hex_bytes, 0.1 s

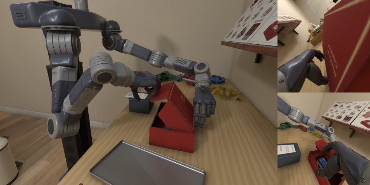R 31 209 569, 21 86 46, 84 -40 36, 63, tips 15 7 125, 24 85 125, 6 86 125, -10 41 66, -21 39 60. L 236 320 544, -6 97 -25, 24 26 94, 63, tips 15 -8 124, 25 -85 126, 7 -86 125, -10 -40 66, -21 -39 59. Base. Camera 378, 0 34 94, 100 1 0

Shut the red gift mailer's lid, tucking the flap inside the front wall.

7CE9087CD7F98A580D55C8008008008008008008008008008008008008008008007FB80180380080080059B800800800800800800800800800800800800800800800800800800
